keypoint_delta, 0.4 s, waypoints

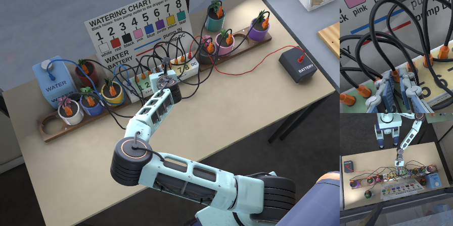R -60 1110 673, -20 68 70, 97 1 26, 12. Base. Camera 1200, -1 92 40, 100 1 0

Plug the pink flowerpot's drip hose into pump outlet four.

R499495503506505497497504494 B500500500
